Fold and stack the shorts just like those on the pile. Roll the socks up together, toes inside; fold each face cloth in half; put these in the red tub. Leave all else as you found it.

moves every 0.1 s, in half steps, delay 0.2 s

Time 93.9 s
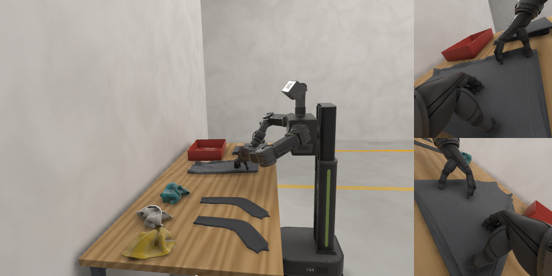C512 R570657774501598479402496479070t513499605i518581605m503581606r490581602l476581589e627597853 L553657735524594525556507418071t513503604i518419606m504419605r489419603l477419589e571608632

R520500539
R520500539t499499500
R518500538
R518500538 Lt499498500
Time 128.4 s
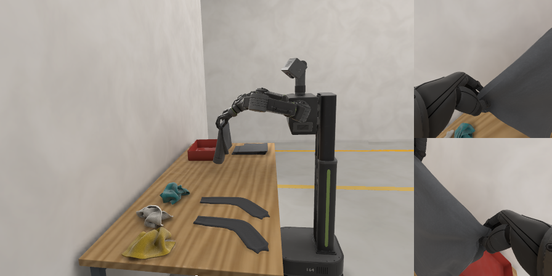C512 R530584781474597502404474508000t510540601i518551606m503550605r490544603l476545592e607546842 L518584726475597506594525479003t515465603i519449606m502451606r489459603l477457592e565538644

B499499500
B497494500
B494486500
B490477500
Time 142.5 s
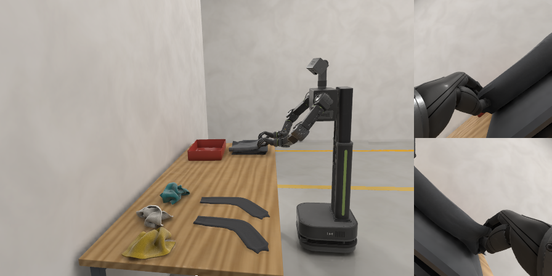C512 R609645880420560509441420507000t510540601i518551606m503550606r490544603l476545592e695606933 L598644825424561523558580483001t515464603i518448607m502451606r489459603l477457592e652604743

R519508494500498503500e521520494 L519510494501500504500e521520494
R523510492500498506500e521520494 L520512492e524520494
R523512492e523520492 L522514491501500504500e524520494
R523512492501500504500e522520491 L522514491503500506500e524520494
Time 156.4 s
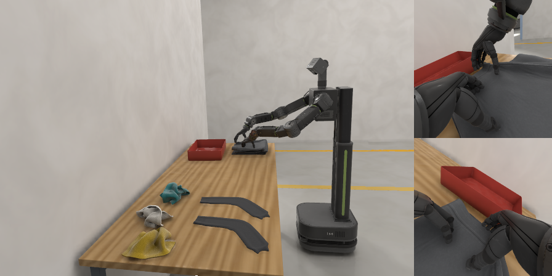C512 R566644861500597474400502504070t513498604i518581605m503581605r489581602l477581589e659593898 L579647840517590540582509443070t513502605i518419605m503420605r490419602l477421590e642600756

Lt499500500
Lt499500500
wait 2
R503504500 L504500502
R503510500 Lt499500500
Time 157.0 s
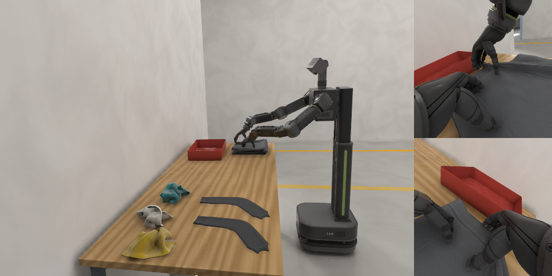C512 R566644861500597474400502504070t513498604i518581605m503581605r489581602l477581589e659593898 L579647840517590540582509443070t513502605i518419605m503420605r490419602l477421590e642599756

R504516499 L503502503
R506518500
R504518502 L501502501500502500500
R504518502 L503502500
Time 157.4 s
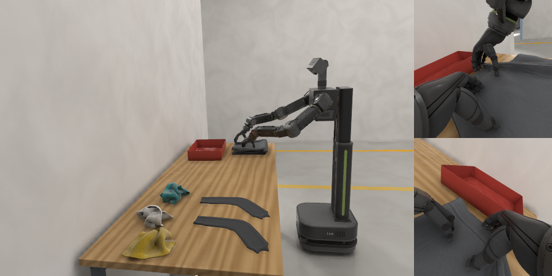C512 R566646861500597474400502504070t513498604i518581605m503581605r489581602l477581589e660594897 L579647840517590540582509443070t513502605i518419605m503420605r490418602l477421590e642599756

Lr499500501
hold
hold
hold
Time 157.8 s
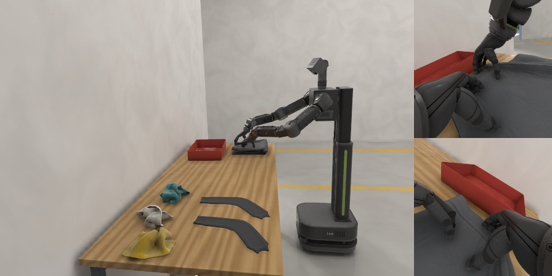C512 R566648861500597474400501504070t513498605i518581605m503581605r490581602l477581589e660594897 L579647840518590540581509442070t513502605i518419605m503420605r489419603l477421590e642599756

R504502504
R504502510501498499500m500500501 Lt498500499
R505504517 Lr500500499
R505504523503498497500
R507504529503496497500t499500500 Lt498501500
R508504536504496499500m499500500 Lr500501500
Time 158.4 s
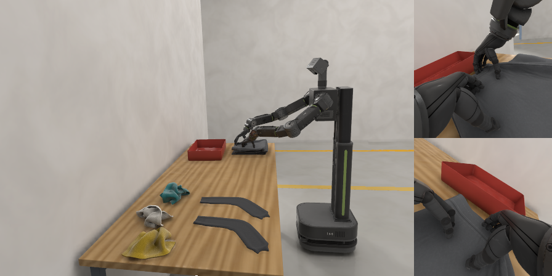C512 R566648862500597475400501503071t514498605i518581605m504581606r490581602l477581589e660594897 L579647840518590540581509442070t513502604i518419605m503420605r489418602l477421590e642600756

R510504540504496499500t498500500
R510504540506496497500m498500500
R511506541504496496500
R508506541504496496500 Lr499502500
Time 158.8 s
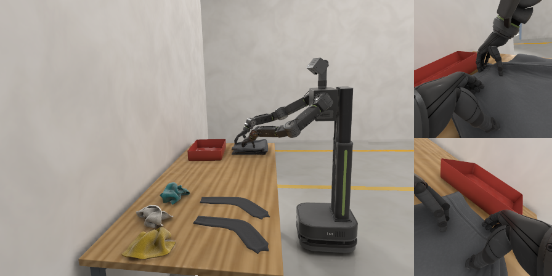C512 R567648866501597477400501501071t513498605i518581605m505581605r490582602l477581589e661595900 L579647840518590540581509442070t513502604i518419605m503419605r490418602l477421590e642600756

R510506543r499499500 Lt498501500
R510506543504496496500m497499500 Lr499502501
R510506543t498501500r498499500
R511506541504496496500 Ll500498499
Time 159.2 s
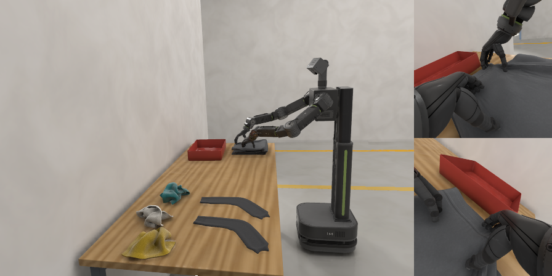C512 R568648872503598479400502498071t513497605i518581605m505582605r490582602l477581589e662594903 L580647840518590540581509442069t513502605i518419605m503419605r490419602l477421590e642600756

R510506543503496497500r500499500
R511506541503496497500m498498500r501500500
R510504540504496499500
R511502539504496499500t497500499i499500500m500499500 Lr499501500
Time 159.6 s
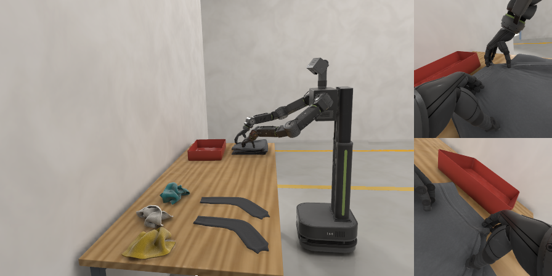C512 R569649878505598481400504496071t514498605i518581605m502581605r489581602l477581589e662594906 L579647840518590540581509442070t512502605i518419605m503420605r490419602l477421590e642599756

R510498534504496499500m502500500
R510492529m502501500
R510480520t498500500
R511472515500498500500t500500501 L503502500r499500500
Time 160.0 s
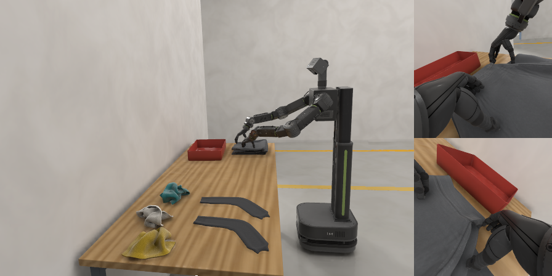C512 R570649884506598483400505494070t512498604i517581605m503580605r489581602l477581589e664594909 L579647840518590540581509442070t512502605i518419605m503420605r489420602l477421590e642599756

R511466509t501500500
R511464506t502500500
R511466506
R508470503 Lr500499500
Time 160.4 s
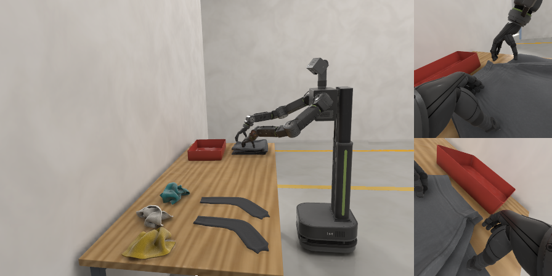C512 R571645886506598483400505493070t511498604i517581605m503581605r489581602l477581589e665593913 L579647840518590540581509442070t512502605i518419605m503420605r489419602l477421590e642599756

R508474503e498488513 Lt499501500
R507480502e498488510
hold
hold
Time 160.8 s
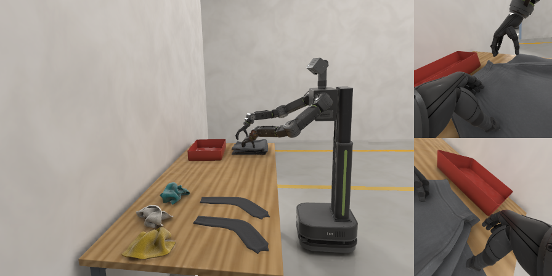C512 R572641887506598483400505493071t513498604i517581605m503581605r489581602l477581589e666592915 L579647840518590540581509442070t512502605i518419605m503420605r490419602l477420590e642599756

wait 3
Lt499501499
Lr499499500
R501500499
Lr499498499
hold
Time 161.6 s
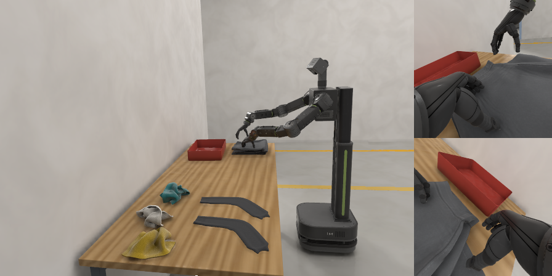C512 R573640887506598483400505493071t513498604i517581605m503581605r489581602l477581589e666591916 L579647840518590540581509442070t513503604i518419605m503420605r489419602l477420590e642599756

hold
R507492502 L504492499
R514482503 L507480496t499500500r500499500
R524470505 L510464493501498501500r500499501
R535460506t500501500i500498500m500499500r500499500l500499500 L513448491500498503500t499499501i500501500m500501500r500501501l499500500
R549450506503502503500 L519432485495496507500t500498501r500502501
